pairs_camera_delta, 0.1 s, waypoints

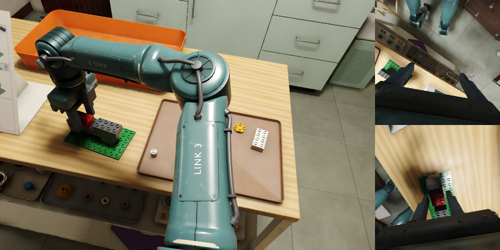R -261 -18 669, -7 62 78, 33 -72 61, 42. L -392 56 400, -7 63 78, -98 11 -17, 110. Base. Camera 589, 7 -63 -78

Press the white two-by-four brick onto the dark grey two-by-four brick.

R: position x=+23 y=-24 z=-30 rotation rx=-0.1 ry=+0.1 rz=+0.4 | L: position x=+0 y=+0 z=+0 | base forward=+0 left=+0 turn_left=+0.0
